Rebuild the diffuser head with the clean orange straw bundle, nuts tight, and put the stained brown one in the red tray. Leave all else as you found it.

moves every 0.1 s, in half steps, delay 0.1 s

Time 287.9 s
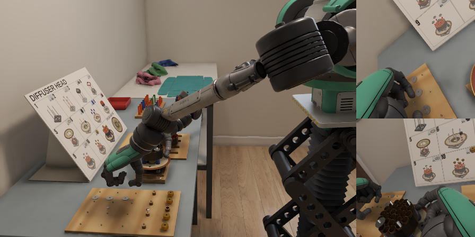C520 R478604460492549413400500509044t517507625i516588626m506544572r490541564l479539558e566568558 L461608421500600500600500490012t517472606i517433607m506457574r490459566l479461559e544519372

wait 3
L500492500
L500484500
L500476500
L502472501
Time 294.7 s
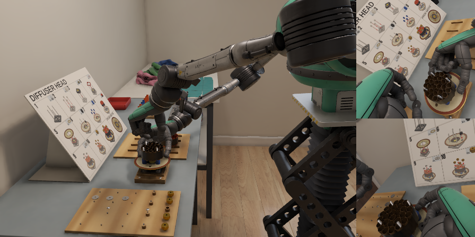C520 R478604460492549413400500509044t517507625i516587626m506544572r490541564l479539558e566567558 L477585439500600500582500443005t518468606i518440608m506456565r490459558l478459552e550509365

L472540419500438500500
L478560437500452500500
Rt499498500i500501500m500500502r500500502l500500501 L490582463498472499500
Rt498497499 L493586484500488500500
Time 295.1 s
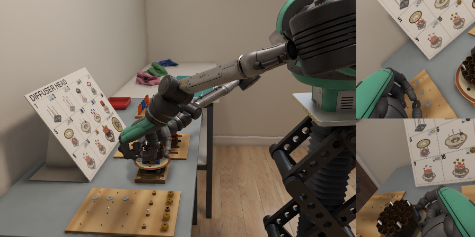C520 R478604460492549413400500509044t517507625i515588626m506544572r490541564l479539558e566567558 L472593422500600501599500485005t518468606i518440608m506456565r490459558l478459552e553512363

Rt497497499i499502499 L498586496499496502500e479534519
Rr500499501 L500580500e476530522
Rt496498500 L502560501
L500540500500500500500
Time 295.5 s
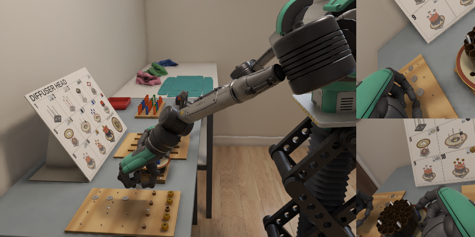C520 R478604460492549413400500509046t517505624i515589625m506544574r490540566l479539559e566568558 L471612420500600500600500490005t518468606i518440608m506456565r490459558l478459552e548520367

Rt496498500 L500526500
L502520501t500498499i501503499r500499499
Rt496498499 L500510500t500499500i500501500r500499500
Ri500501501 Lt500501500i500499500r500501500
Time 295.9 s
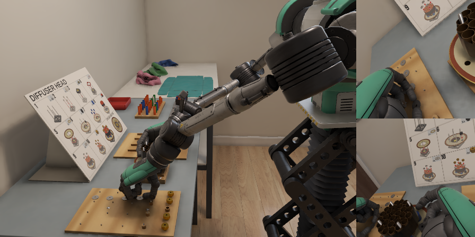C520 R478604460492549413400500509047t516505625i515589625m506544574r490540566l479539559e566568558 L471618419500600500600500490005t518468607i518440607m506456565r490458557l478459552e547523368

Lt500502500i500498500r500501500
Rt496499500 Lt500503500i500497500
Ri499500500 Lt500503500i499496500
Lt500504501i499495501
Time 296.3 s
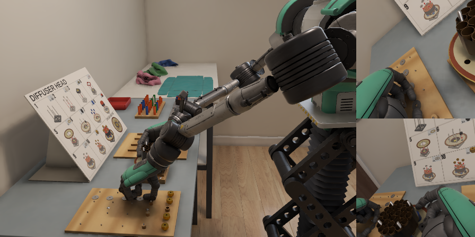C520 R478604460492549413400500509048t516504624i515590626m506544574r490540566l479539559e566568558 L471618419500600500600500490007t518469606i518439607m506456565r490459558l478459552e547523368

Rt495499500i499499500 Lt500504500
Li499496501
Rt495500500
hold
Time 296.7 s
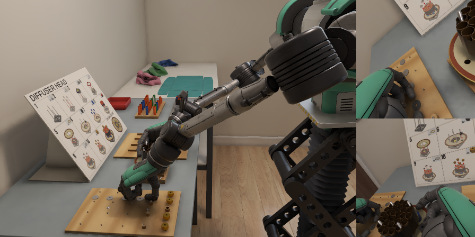C520 R478604460492549413400500509048t516504624i515590626m506544574r490540566l479539559e566568558 L471618419500600500600500490014t518474606i518435607m506456565r490459558l478459552e547523368

Lt500499500
Ri500499499 Li500501500m500501509r500501508l501502507
Lt500496499i501503499m500501506r500500506l501501505
Rt495501499 L500490500i501504499m500500502r500499502l500500502
L500472500t500497499m500500497r500500497l500499498
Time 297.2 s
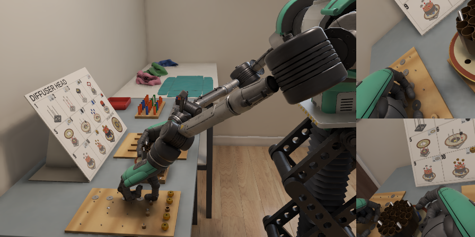C520 R478604460492549413400500509048t515504625i515589625m506544574r490540566l479539559e566568558 L471618419500600500600500490010t518472606i518436607m506457571r490460563l479461557e547523368

L497452500t499501501i499497501m500500504r500500502l500500502
L499442502m500500505r500500502l500500502
L500444500r500500502l500500502
Rt495502500i500499501 L500454500r500500502l500500502e506476492
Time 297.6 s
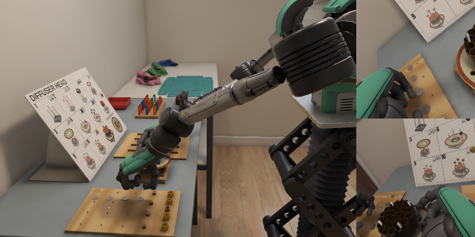C520 R478604460492549413400500509047t515504624i515589625m506544574r490540566l479539559e566568558 L471608419500600500600500490011t517471606i517434607m506457573r490459564l478460558e549519366

Rt496502500 L500470500t500501500
hold
Lr500500501
Rt497501500
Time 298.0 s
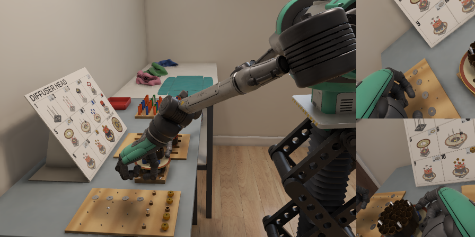C520 R478604460492549413400500509047t515504624i515589626m506544574r490540566l479539559e566568558 L471603419500600500600500490012t517472606i517434607m506457574r490459566l478461560e551516364

hold
Rt498501500 Li500500501
Lt501503505i499495508m499501505
Lt501515515i499482516m498492528
Rt498501500 Lt501529518i502469516m499465547
Lt498531512i504468508m500441543
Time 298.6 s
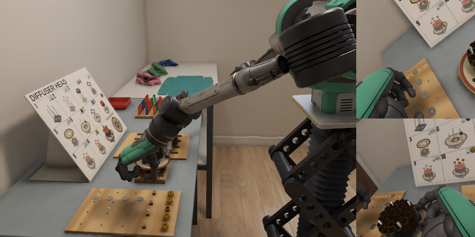C520 R478604460492549413400500509047t516505624i515589626m506544574r490540566l479539559e566568558 L471603420500600500600500490027t518480616i516422620m506456591r490459566l478461560e550516365

Rt499501500i500499499 Lt497525503i506480501m500445524
Lt498514498i506492499m502467505
Lt499507499i504497500m501488500
Rt499500501i499500500 Lm501496500
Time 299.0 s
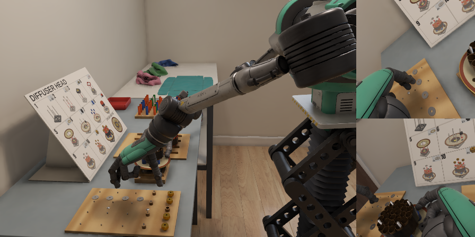C520 R478604460492549413400500509046t516505624i515588625m506544574r490540566l479539559e566568558 L471603420500600500600500490096t516509624i522396624m505398626r490459566l478461560e550516365

L500496500t499495501i500505501m501503500
Ri499501500 L499474504i500506501m500505500
Rt499500500i499501500 L501446511i500504500
L504424527t500496501i500497499m500501500
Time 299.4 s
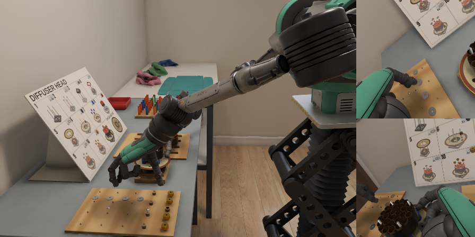C520 R478604460492549413400500509046t517505625i515588625m506544574r490540566l479539559e566568558 L471599420500600500600500490091t515507624i523403627m506399625r490459566l478461560e551514364

L508416546t500492501i500497499m500502500r500500498l501500498
L513434571t501500500i500496498m500501500r499500500l500501500e480474520
L516462592t500498500i500494498m500502500e462480539
Rt500499499e500496497 L518488606t500505499i501495498m500501500r500500501l500500501e451486555
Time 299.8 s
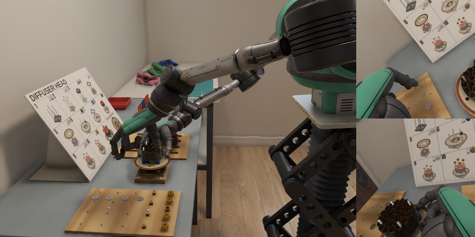C520 R478604460492549414400500509046t517505625i515588625m506544574r490540566l479539559e566568558 L473586429499600500600501490084t515501625i523404627m506400625r490460565l479461559e550510365

L519498608i501497499e450494560
Ri499501500 L516498592t500503500i501496499e458494556
Rt498500500 L516504571i500497499e468502544
L506496542i500495498m500499500e482498527
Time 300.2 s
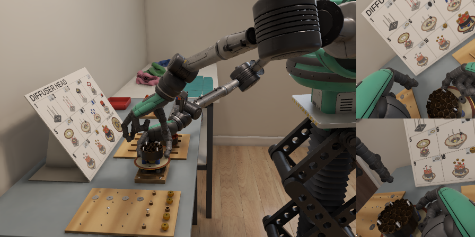C520 R478604461492549414400500509047t518504624i515589625m506544574r490540566l479539559e566568558 L477584452500600500600500490089t515506624i524403627m506401625r490460566l479461560e539508379

Li500498499
hold
Rt498500500 Li501496499
Ri500499500 Li500497499
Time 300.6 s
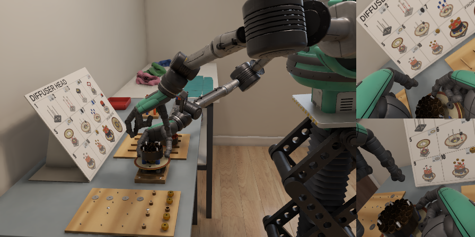C520 R478604460492549414400500509047t517504624i515589625m506544574r490540566l479539559e566568558 L477584455500600500600500490089t515506625i523404627m506400625r490460566l479461560e538508380

Rt497500500 L500500500i500496498
Ri500499501 L500504500t500498500i500496499m500503500
L500522500t500497500i500497498
L500540500
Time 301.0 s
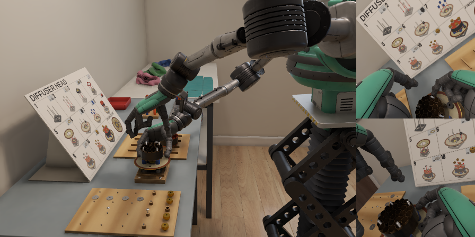C520 R478604460492549413400500510047t517504624i515589626m506544574r490540566l479539559e566568558 L477585455500600500600500490088t515505625i523402627m506401625r490460566l479461560e538509380

Rt496500500 L500544500
L500538500i500498500m500501500
L500534500t500494501i500502501m500504500r500500499l500500499
Rt495500500i499499499 L500530500t500497500i500506500m500503500r500500501l501500500
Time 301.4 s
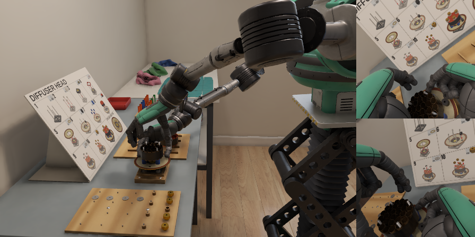C520 R478604460492549413400500510047t516504624i515589626m506544574r490540566l479539559e566568558 L477592455500600500600500490086t515503625i523401625m506403625r490460566l479461560e537512381

L500518500t500492500i500511500m500508500l501500500
L500506500t500492499i500509499m500512500r500500501l500500501
Lt500491500i500510500m500512500
Rt495501499 Lt500491500i500511500m500510500
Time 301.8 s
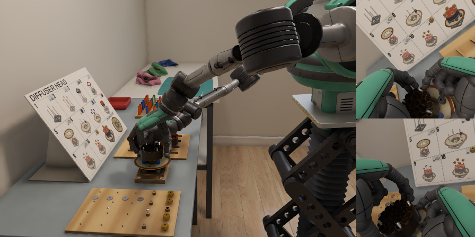C520 R478604460492549413400500509047t516504625i515588625m506544574r490540566l479539559e566568558 L477596455500600500600500490066t515494625i523412626m506414625r490460566l479461560e536515382

Lt500501500i501500500m500501500
Ri500501500 Lt500495500i500499500m500502500r500500499l500500499
Lt500488500i500501500m500504499r500500497l501500497
Rt495501500 Lt500485499i499505500m500506499
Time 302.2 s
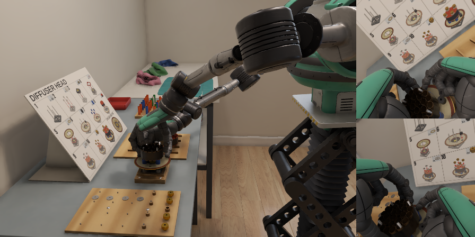C520 R478604460492549413400500509047t515504624i515589625m506544574r490540566l479539559e566568558 L477596455500600500600500490062t515492625i524415626m506416626r490460566l478461560e536515382

Lm500507499r500500497
Lt500486498i500507499m500510498r500500497l501500497
Rt496501500
Lt500487499r500500497
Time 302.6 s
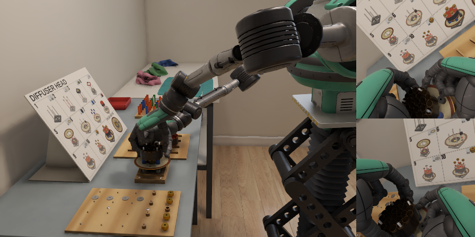C520 R478604460492549413400500509047t515505624i515589625m506544574r490540566l479539559e566568558 L477596455500600500600500490060t515490625i523416626m506416626r490460563l479461557e536515382

Rt497500500 L500498500t501486499r500500497l500500498
L500486500e501486498
Ri500499500 L500472500i499505500r500499497l500500498
Rt498500500 L500462500
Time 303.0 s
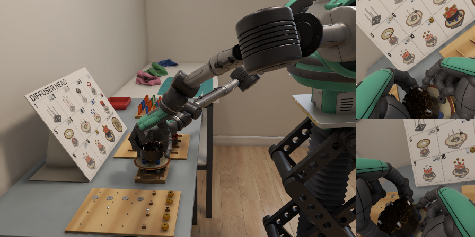C520 R478604460492549413400500509046t516505624i515589625m506544574r490540566l479539559e566568558 L477595455500600500600500490059t515491624i524417625m506417625r491460559l479461554e537513382

L500462500
L497462500r499499498l500499499
R500498503t498500500 L499462502
R502478520 L500460500
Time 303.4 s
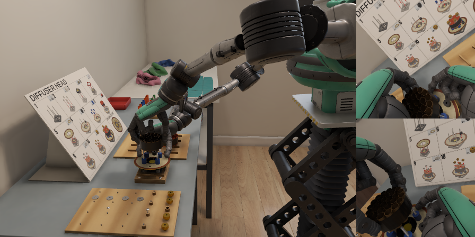C520 R478604460492549413400500509046t516505624i515589625m506544574r490540566l479539559e566568558 L477588455500600500600500490059t515491624i523416625m506417625r490459557l479460552e538510380

R503456539t498499500 L500458500e505476497
R506440568 L500472500r500498499l500499499
R512438588t501500500
R518448599
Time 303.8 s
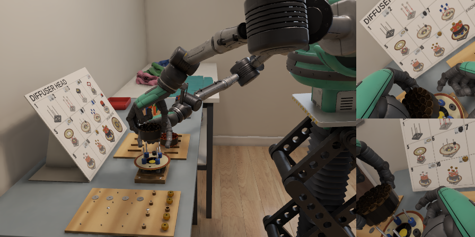C520 R479595470491550414400500510047t514504624i515588625m506544574r490540566l479539559e569560570 L477580455500600500600500490059t515491624i523416625m506417625r490458556l478459551e539506380

R523448600 L500500500
R528452600
R535456598
R536462591
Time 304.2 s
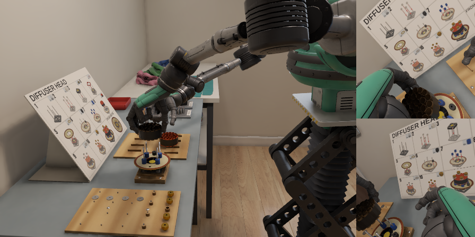C520 R483586489491550414400499510046t515505624i515588625m506544574r490540566l479539559e574549583 L477580455500600500600500490059t516491624i523416625m506417625r490457556l478459551e539506380

R535466582
R529470571
R522474561498500499500
R518478550
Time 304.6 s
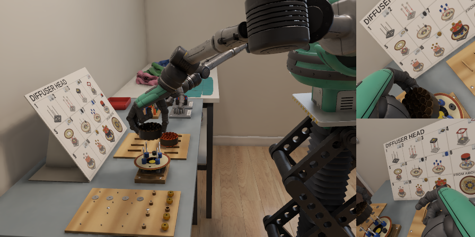C520 R490579508491550414400499510046t515505624i515588625m506544574r490540566l479539559e584530596 L477580455500600500600500490059t516491624i523416625m506417625r490457556l478459551e539506380

R521482544
R521480549
R529472569
R536464588
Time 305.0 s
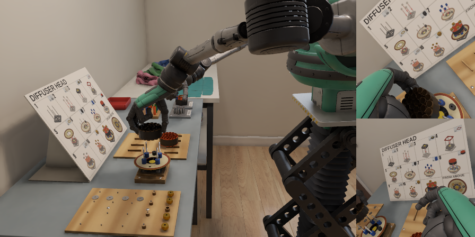C520 R493575517491550414401500510046t515505624i515588625m506544574r490540566l479539559e591530599 L477580455500600500600500490059t516491624i523416625m506417625r490457556l478459551e539506380

R540460599
R538458598
R535460595
R533462588
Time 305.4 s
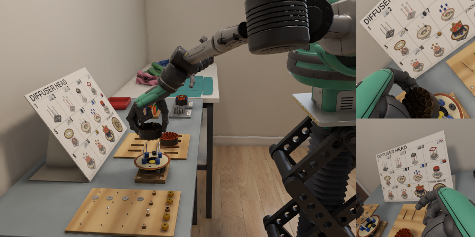C520 R501568537491550414401500510046t515505624i515588625m506544574r490540566l479539559e605521602 L477580455500600500600500490059t516491624i523416625m506417625r490457556l478459551e539506380

R526470569e536464501 Lt499485499i500505500
R520480548e526486501
R511492525
hold
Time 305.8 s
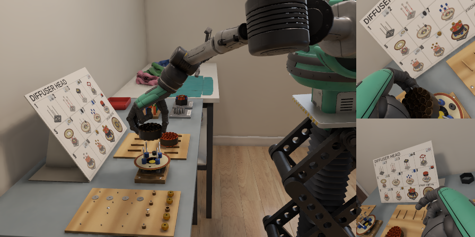C520 R506562551491550414400500510046t515505624i515588625m506544574r490540566l479539559e613513602 L477581455500600500600500490059t515491624i524416625m506417625r490457556l478459551e539507379

hold
hold
hold
B503495496
B507487488
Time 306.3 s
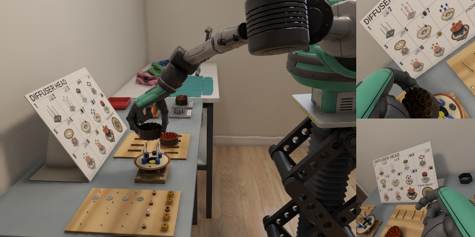C520 R506561552492550414400500510046t515505624i515588625m506544574r490540566l479539559e614513603 L477580455500600500600500490059t514491624i524416625m506417625r490457556l478459551e538507380

Lt501485499 B513478480
B517470473
B522462466
B525455459
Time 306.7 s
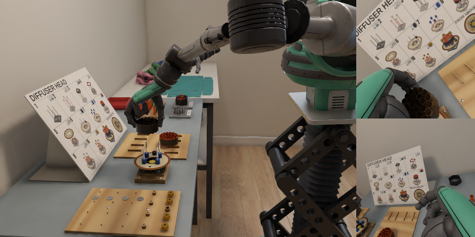C520 R507561569486550414401500516046t515505624i515588625m506544574r490540566l479539559e618513615 L472580474500600500599500484059t515491624i524416625m506417625r490457556l478459551e526507398

B528449453
B530444449
B532440446
B533437444
